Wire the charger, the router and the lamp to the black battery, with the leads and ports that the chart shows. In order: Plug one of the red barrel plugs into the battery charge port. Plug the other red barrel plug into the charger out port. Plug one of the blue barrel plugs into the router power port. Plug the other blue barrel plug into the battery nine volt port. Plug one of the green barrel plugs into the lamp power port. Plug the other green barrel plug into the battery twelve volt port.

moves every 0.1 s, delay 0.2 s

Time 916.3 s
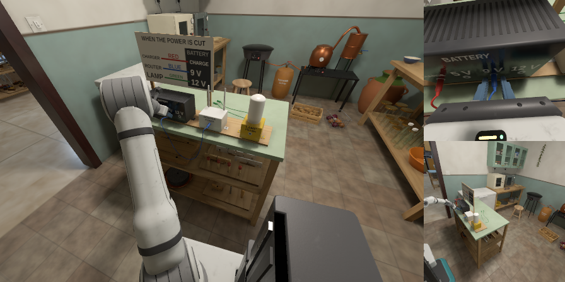C539 R434623452526573564593500463027e451540336 E425540

R492479481499498500500
R490475477498495500500
R487470472497491500500
R484466467495487500500
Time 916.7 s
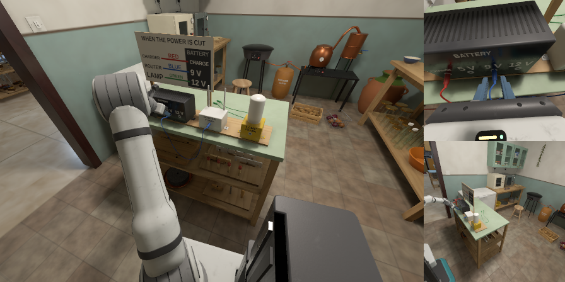C539 R431615445524573564594499466027e452534329 E425540

R482463464495485501503
R483462463496483501500
R483462462498482501500
R482462462499482501500
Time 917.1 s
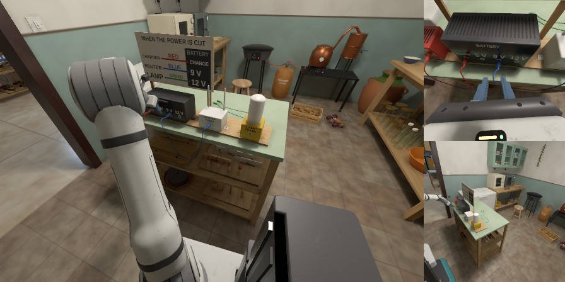C539 R424599429509577563599499488030e457524313 E425540

R481462463500482501500
R482461463502482502500
R482461463503481502500
R482462463504481502503
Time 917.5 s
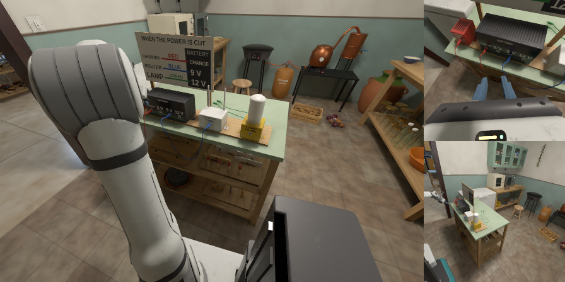C539 R417582413490577564599501515030e465517295 E425540

R483464465505482502500
R484465466506483502500
R486469471506485501500
R489477479505489501500
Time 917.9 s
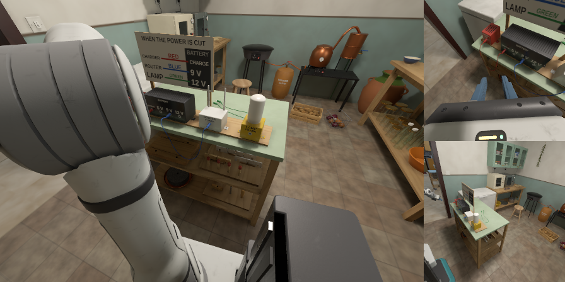C539 R409566397470571564591501541033e473514279 E425540

R493486488503494501500
R497495495
R499499499500499500500
R500500500
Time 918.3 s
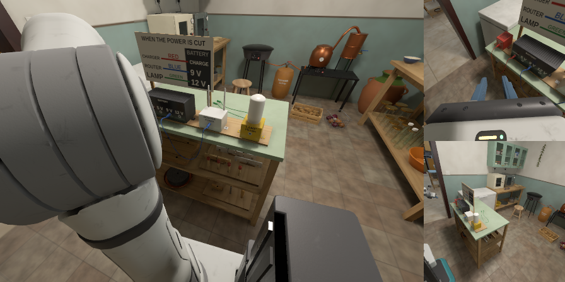C539 R406559391463567564586500550033e476514274 E425540

hold
R499500499
B498500500
B495500502
B493500504
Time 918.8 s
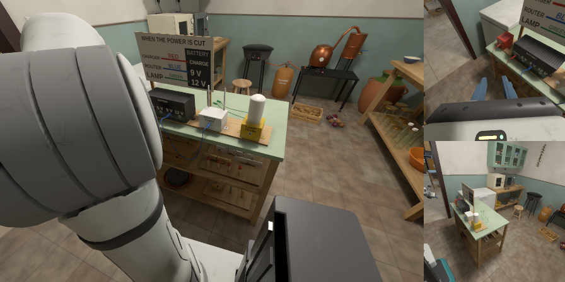C539 R406559391463567564586500551033e477514273 E425540

B491500507
B489500511
B487500516
B484500518
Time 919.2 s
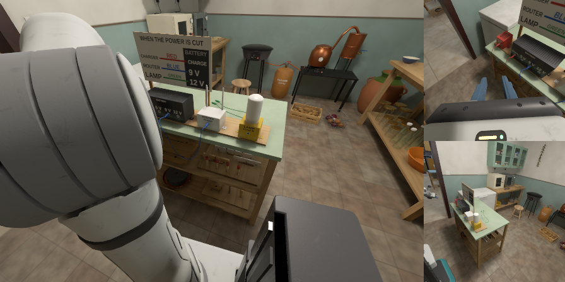C539 R406559391463567564586500551033e477514273 E425540

B481500519
B479500520
B477500522
B475500524
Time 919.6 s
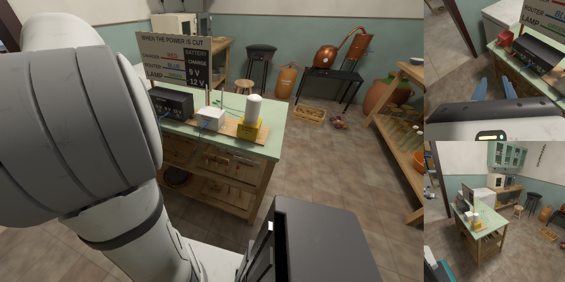C539 R406559391463567564586500551033e477514273 E425540

R500500500 B473500526
B471499529
B469499532
B466499533
